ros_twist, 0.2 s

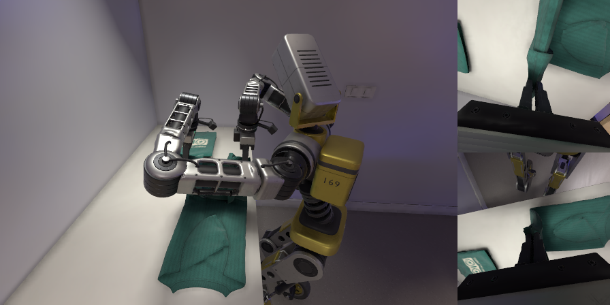R 232 76 267, 6 -9 -99, -50 86 -11, 3. L 425 181 266, 18 -2 -98, -50 86 -11, 8. Base. Camera -75 697 685, 45 -74 -50, -85 -53 2

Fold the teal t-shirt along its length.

right_twist: {linear: {x: 0.012, y: -0.037, z: 0.000}, angular: {x: 0.00, y: -0.01, z: -0.16}}
right_gripper: {position: 0.004}
left_twist: {linear: {x: 0.025, y: -0.070, z: 0.000}, angular: {x: 0.00, y: 0.01, z: -0.14}}
left_gripper: {position: 0.006}
cmd_vel: {linear: {x: 0.000, y: 0.000}, angular: {z: 0.16}}
